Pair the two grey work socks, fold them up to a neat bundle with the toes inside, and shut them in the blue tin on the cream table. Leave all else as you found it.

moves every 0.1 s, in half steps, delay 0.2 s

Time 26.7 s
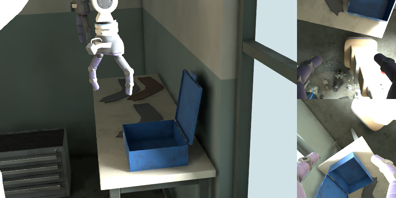C520 R469592516500600499407500538085t500446646i500548647e442507468 L442578599503600502541500409087t500555647i500452647e385501608

R470538498500428500500t500508500i500488500 L492564519499492497500t500492500i500512500
R470538498502428501500t500508500i500488500 L492564519499492497500t500492500i500512500
R471540500502426501500t500508500i500488500 L492566519502492497500t500492500i500512500
R472538498501428498500t500509500i500488500 L491564516502494497500t500493500i500512500
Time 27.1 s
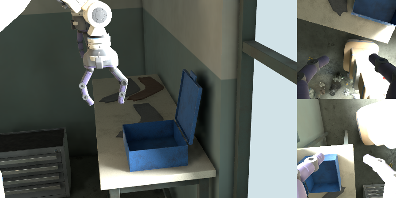C520 R463601516500600500401500483061t500456646i500534647e443508467 L441593603505600502546500411063t500545647i500465647e386509617

R471538497501426498500t500512500i500495500e509514508 L491566516502494497500t500489500i500506500e510546531
R471538500500428500500t500512500i500495500 L490566518502492497500t500488500i500506500e510550531
R471538500500428500500t500512500i500497500e511522512 L492564519502492497500t500487500i500504500
R478528500502446501500t500503499i500493498e513520506 L494548513t500498499i500504499
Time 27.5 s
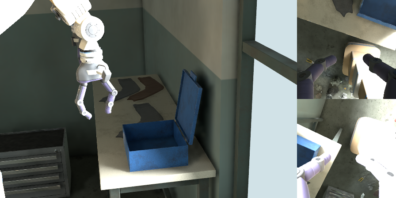C520 R458610517500600500424500435038t500469646i500524647e444510469 L440607607506600504551500414040t500532647i500476647e387518623

R489510498502474501500t500514495i500476491e509512501 L495520504t500490497i500517495
Rt500505499i500494498e504506501 Lt500495500i500501500
Rt500514496i500485494 Lt500491498i500510497
Rt500497503i500513505 Lt500500501i500493502
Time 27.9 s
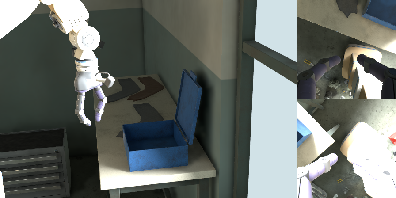C520 R455614517500600500443500418010t500482643i500508642e445512469 L439614609507600505552500415019t500522645i500486645e388521625

hold
R498498496
R496496495 L498494496
hold
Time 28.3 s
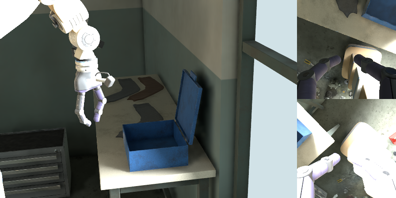C520 R455614517500600500442500418023t500479646i500519646e445512469 L439614609507600505552500415024t500521646i500481646e388521625

hold
hold
hold
B501503500
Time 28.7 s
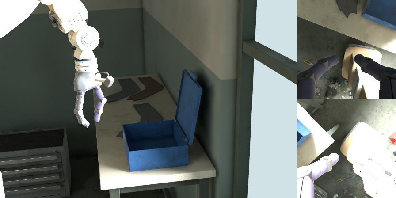C520 R455613517500600500442500418025t500479646i500521647e445512469 L439613609507600505552500415025t500522646i500480647e388521625

B502508499
B503513498
B504518497
B506524497
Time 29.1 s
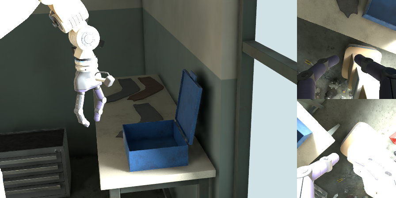C520 R455613519500600500442500418025t500479646i500521647e445512472 L439613612507600505552501415025t500522646i500480647e388521628

B507529497
B508533496
B510539495
B511543495
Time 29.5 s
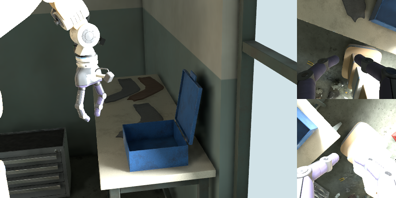C520 R454613530500600500441500419025t500479646i500521647e443512483 L439613623507600505551501414025t500522646i500480647e388521640

B512547494
B513551493
B513555493
B514558493
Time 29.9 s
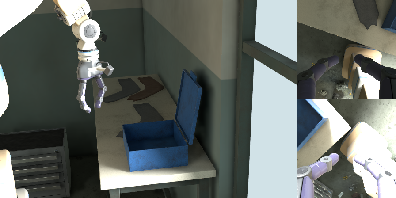C520 R452613549500600500440500420025t500479646i500521647e441512502 L439613642507600505549500413025t500522646i500480647e388521660

L497496498 B516562492
B516565492
B516567492
B517568491
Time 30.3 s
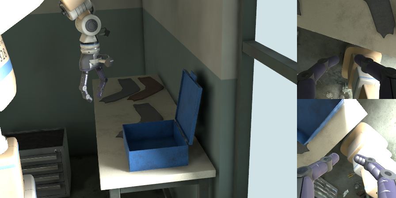C520 R451613574500600500438500422025t500479646i500521647e438512527 L440613667507600504548500412025t500522646i500480647e389521686

B518570491
B518572491
B518573491
B518572491
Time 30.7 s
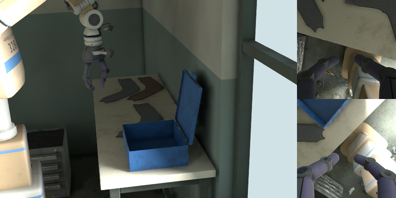C520 R449613606500600500436500423025t500479646i500521647e436512556 L441614700508600504545500411025t500522646i500480647e391521716

B519575491
B519572491
B519573491
B518572491
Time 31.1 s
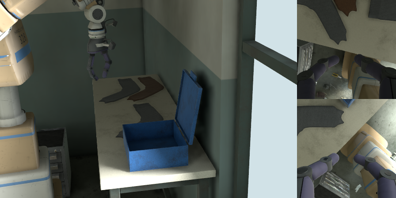C520 R449613632500600500434500425025t500479646i500521647e435512586 L443613726508600504543500410025t500522646i500480647e394521747

B517570491
B517568491
B517568491
B516564492
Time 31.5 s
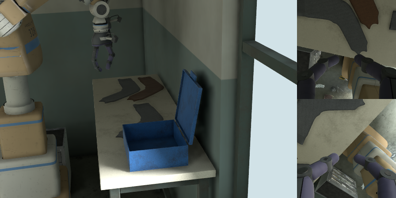C520 R450613664500600500432500427025t500479646i500521647e434512615 L447613758508600504540500408025t500522646i500480647e398521777

B515560493
B515558493
B514554493
B512550493
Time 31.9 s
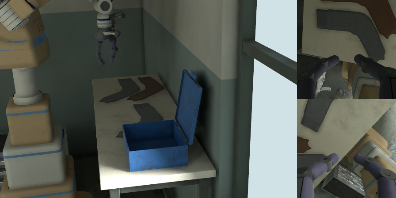C520 R451613686500600500430500428025t500479646i500521647e434512641 L450613780508600503538500408025t500522646i500480647e402521804

B511546494
B510543495
B509538495
B508532496
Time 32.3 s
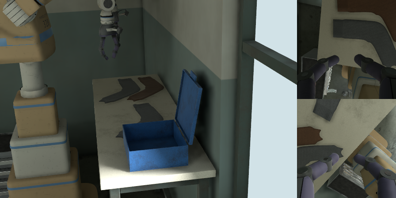C520 R452613705500600500429500430025t500479646i500521647e434512660 L452613799508600503536500407025t500522646i500480647e405521824

B507527497
B506524497
B505518497
B503512498
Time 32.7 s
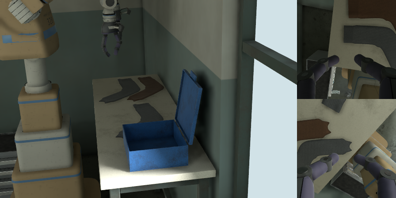C520 R453613717500600500428500430025t500479646i500521647e435512672 L455613811508600503535500406025t500522646i500480647e407521836

B501507499
hold
hold
hold
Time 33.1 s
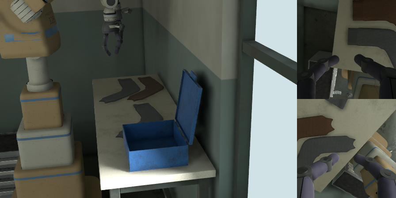C520 R453613720500600500428500431025t500479646i500521647e435512675 L455613814508600503535500406025t500522646i500480647e408521839

hold
hold
hold
hold
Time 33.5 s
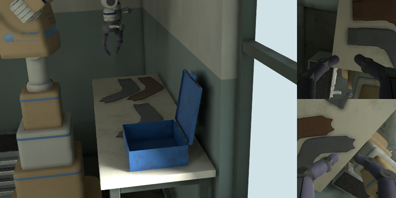C520 R453613720500600500428500431025t500479646i500521647e435512676 L455613814508600503535500406025t500522646i500480647e408521840

R488538506500498500500 L504536491499502502500e521538498
R480578515500496500500 L509578484499504504500e537566492
R478596518500496500500 L511596484499506504500e540568481
R478594518501496498500e528580529 L513594485499506502500
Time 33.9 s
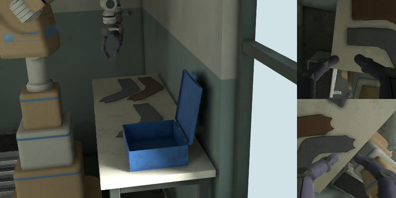C520 R451622722499600500429499430025t500479646i500521647e437518679 L456622813506600503534501406025t500522646i500480647e412528839

R473592518501496498500e528594522 L511592484499506502500
R473594518501496498500e522598525 L510594482498506503500
R477590516501496498500e513594524 L510590482498504503500e527576472
R480580515501496498500e506586519 L509580484499504502500e518578474
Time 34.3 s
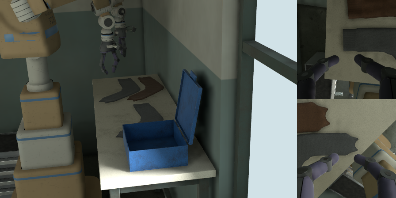C520 R446643727500600500431500428025t500479646i500521647e442536685 L459643810503600501529500404026t500522646i500480647e419542833

R481572514501496498500 L506572487499506502500
R483558510501496498500e498566511 L505556489499506502500
R489532505e499542502 L503530492
Re500516500
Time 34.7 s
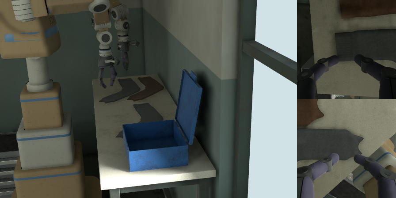C520 R442660730500600500434500425025t500479646i500521647e443552689 L461660807500600500526500403026t500522646i500480647e422555828

L497496498500500500500
R497496498500500500500
hold
R499504497 L498502499
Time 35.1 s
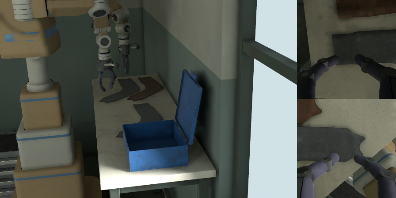C520 R442660730500600500434500425025t500479646i500521647e443554689 L461660807500600500526500403026t500522646i500480647e422556827

R501530496500498500500e498536499 L493530503500498500500
R499556494500496500500e496568492 L488556504
R498558492500496500500e494570491 L491556503500496500500e495554489
R499542494t500505500i500495500e493552493 L494540501501496498500t500495500i500505500e495544489
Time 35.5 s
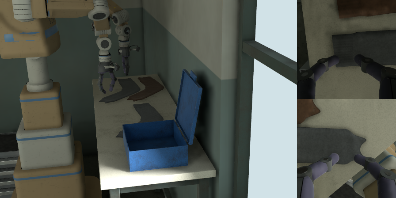C520 R442667730500600500435500424025t500479646i500521647e442561688 L460667807499600500526500404026t500522646i500480647e422561826

R499520497501498498500 L497520498
R500504500t500505500i500494500 L497504493t500495500i500505500
R502500501t500505500i500495500 Lt500495500i500505500
R501500503t500505500i500495500 L499498494t500495500i500505500
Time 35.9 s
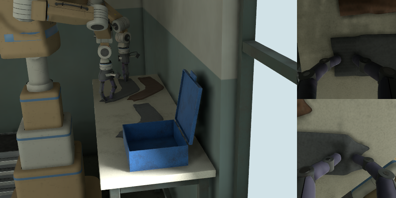C520 R443673729500600500436500423016t500483646i500516647e441568687 L460673807500600500528500404016t500517646i500484646e421567824

R501500503t500505500i500495500 L500498493t500495500i500505500
R501500503t500505500i500495500 L500498493t500495500i500505500
R501498503t500505500i500495500 L500498493t500495500i500505500
R502498501t500505500i500495500e498510503 L499498494t500495500i500505500
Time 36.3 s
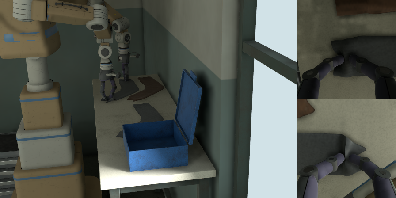C520 R444673730500600500436500423002t500490646i500510646e441568688 L461673806500600500528500404003t500510646i500490646e422567824

R502500501t500505500i500495500e497514501 L497498493t500495500i500505500
R502500501t500505500i500499500e497512501 L497498493t500495500i500505500
R502500501500500500500t500507497i500490496e497508501 Lt500494499i500501499
Rt500520489i500470483 Lt500485493i500521490
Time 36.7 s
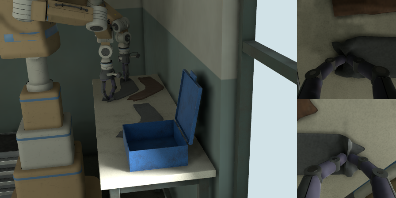C520 R444672731500600500436500423000t500493647i500510648e441570688 L461672805500600500528500404000t500508647i500491648e422567823

Rt500530479i500455467 Lt500473483i500538474
Rt500534475i500451460 Lt500465474i500549459
R497496498 L497496498i500549460
R497478501 L497476498
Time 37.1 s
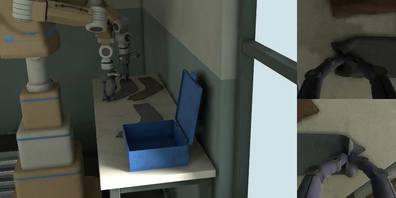C520 R444673731500600500436500423000t500494646i500510647e441570688 L461673805500600500528500404000t500506647i500490647e422567823

R499454502 L496452495
R499432502 L497428493
R500418500 L498414489
R507408493498500499500 L502404480501498498500
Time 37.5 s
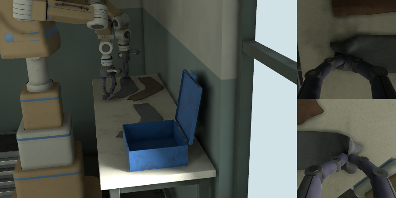C520 R444664732500600500436500423000t500494646i500510647e442565687 L461664804500600500528500404000t500506647i500490647e422561826

R515404486497498498500 L507404468501498496500
R525406471495498497500 L517406454501498496500
R533414459495498497500e505422472 L525416442502498497500
R542426446496498495500e502422465 L533428431502498497500
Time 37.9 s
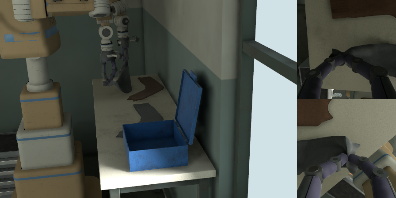C520 R448645729502600498437500423000t500494646i500510647e445551683 L463645798504600500529499404000t500506647i500490647e422548826

R544438440496500495500e502444458 L533440428502498494500
R527462461497500498500 L521464452
R507488486 L505488482
hold
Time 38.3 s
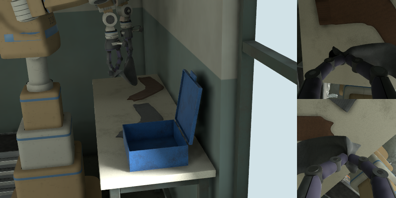C520 R456633718505600496437500422000t500494646i500510647e445539674 L470633785507600502530500405000t500506647i500490647e425542814

hold
hold
hold
L496498499
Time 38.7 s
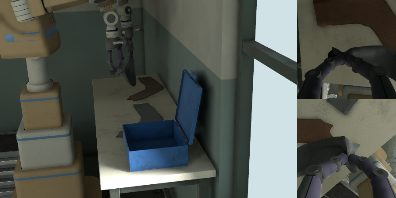C520 R456633719505600496437500422000t500494646i500510647e445539675 L470633786507600502530500405000t500506647i500490647e425542814

hold
hold
hold
hold
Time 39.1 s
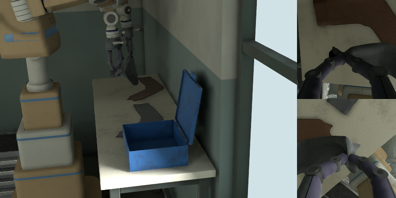C520 R457633719505600496437500422000t500494646i500510647e445539675 L470633785507600502530500405000t500506647i500490647e425542814

hold
hold
B500499500
B501493500
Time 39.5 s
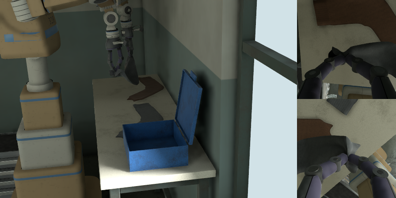C520 R456633719505600496437500422000t500494646i500510647e445539675 L470633785507600502530500405000t500506647i500490647e425542814

B502483500
B504472500
B505463500
B506455500
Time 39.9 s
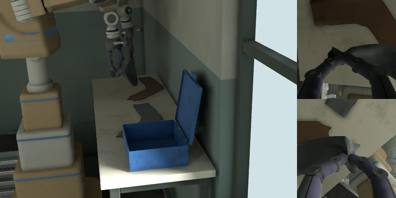C520 R458633713505600495437500422000t500494646i500510647e447539668 L472633780507600501530499405000t500506647i500490647e427542807

L497498501 B507447500
B507441500
B508435500
B509433500
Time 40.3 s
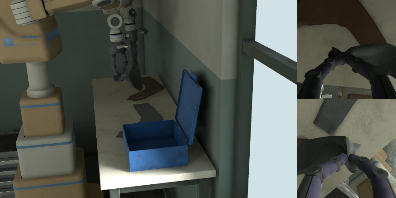C520 R464633691505600495437500422000t500494646i500510647e453539647 L478633758507600502530499405000t500506647i500490647e433542786

B509431500
B508432500
B508433500
B508438500
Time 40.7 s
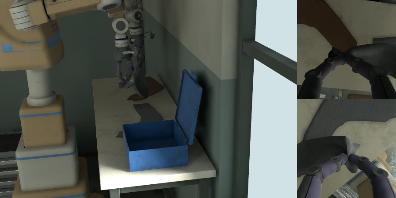C520 R473633663505600496437500422000t500494646i500510647e461539619 L486633729507600502530500405000t500506647i500490647e441542758

B508442500
B507448500
B505457500
B504464500
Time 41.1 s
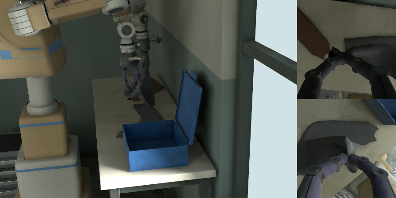C520 R480633638505600496437500422000t500494646i500510647e468539594 L493633705507600502530500405000t500506647i500490647e448542734

B503474500
B502483500
L496498502
hold
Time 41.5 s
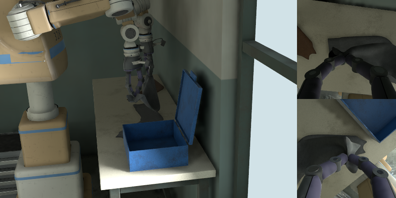C520 R482633626505600496437500422000t500494646i500510647e471539583 L496633693507600502530500405000t500506647i500490647e451542723

hold
hold
hold
hold
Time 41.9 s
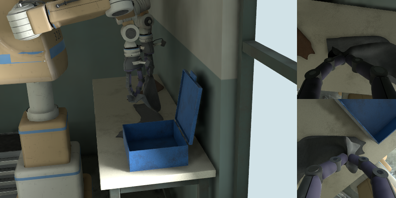C520 R482633627505600496437500422000t500494646i500510647e471539582 L496633693507600502530500405000t500506647i500490647e451542722

hold
hold
hold
hold
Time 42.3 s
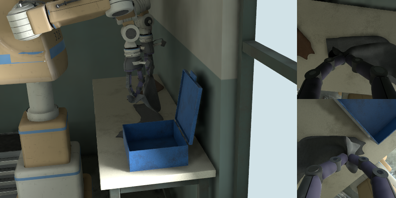C520 R483633626505600496437500422000t500494646i500510647e471539582 L496633693507600502530500405000t500506647i500490647e451542722

R506530499 L504530505
R513566499 L509564508
R510580500 L506580512
R502578501 L496580512
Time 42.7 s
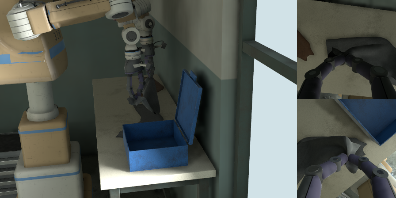C520 R484640627505600495437499422000t500494646i500510647e472544584 L497640694506600502530500405000t500506647i500490647e452547721

R479574502 L478574511500500500500
R462568503502500501500 L462566513499500502500
R456564501505498503500 L457564516498498503500
R456564497507498505500 L459564518498498506500
